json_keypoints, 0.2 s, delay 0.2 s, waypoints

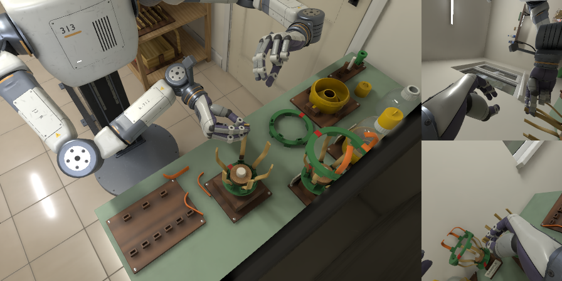R 560 179 223, 75 64 -14, 64 -76 -6, 0, tips 15 41 123, 24 52 126, 6 53 125, -10 43 56, -22 42 50. L 530 257 326, 56 -74 -38, 31 61 -73, 17, tips 15 -31 125, 24 -62 125, 6 -63 125, -10 -40 66, -21 -39 59. Base. Camera 836 -132 812, -43 32 -85, 60 80 0
{"right": {"points": [469.7, 101.5, 239.6, 553.6, 186.4, 223.2, 566.4, 171.1, 222.0], "thumb": [14.9, 40.7, 123.3], "index": [24.2, 52.1, 125.5], "middle": [6.2, 52.9, 125.3], "ring": [-10.2, 42.9, 55.8], "little": [-22.0, 42.0, 50.5]}, "left": {"points": [462.8, 345.7, 371.7, 535.2, 268.5, 312.3, 524.0, 246.1, 338.9], "thumb": [15.4, -30.9, 124.7], "index": [23.6, -62.3, 125.3], "middle": [6.2, -62.7, 125.0], "ring": [-10.0, -40.2, 65.9], "little": [-21.1, -38.7, 59.4]}, "base": [0.0, 0.0, 0.000]}

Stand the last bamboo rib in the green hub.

{"right": {"points": [472.5, 99.5, 232.9, 556.8, 184.0, 217.2, 569.6, 168.7, 216.1], "thumb": [25.7, 90.0, 86.2], "index": [14.7, 21.4, 106.3], "middle": [3.3, 22.2, 101.4], "ring": [-10.3, 43.2, 55.7], "little": [-21.5, 41.6, 50.6]}, "left": {"points": [462.9, 345.2, 371.5, 535.3, 268.1, 312.0, 524.0, 245.5, 338.9], "thumb": [15.0, -30.1, 123.8], "index": [23.5, -63.8, 125.2], "middle": [6.6, -63.3, 125.1], "ring": [-10.1, -41.1, 65.3], "little": [-20.8, -38.7, 59.4]}, "base": [-0.5, 0.1, 0.000]}
